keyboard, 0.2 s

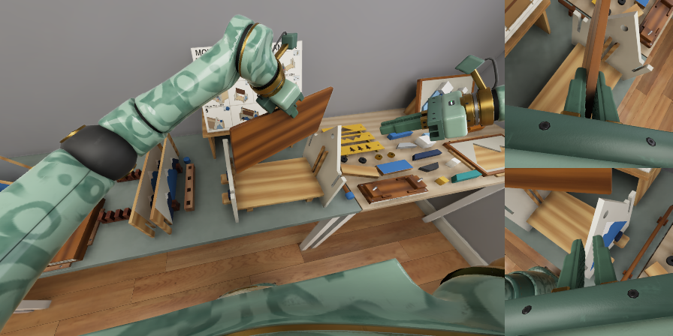R 338 268 343, -63 65 42, 56 0 83, 12. L 103 256 396, 53 77 36, 57 -1 -82, 9. Base. Camera 628, 0 78 62, 100 0 0

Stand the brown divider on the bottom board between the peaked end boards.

L> d2 f5 s1 x9
